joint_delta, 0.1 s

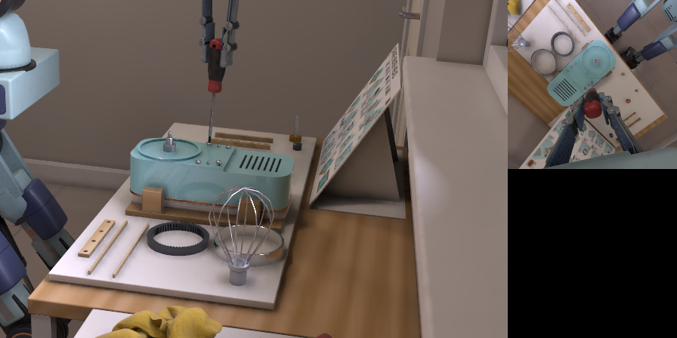R joints -2 14 -7 105 3 62 -67, 470 -29 1024, -1 1 -100, -88 48 1, 31. Torso joints 329. Base. Camera 685 -1514 1366, -8 93 -35, 99 11 6

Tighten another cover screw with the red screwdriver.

R488503482502505495624491
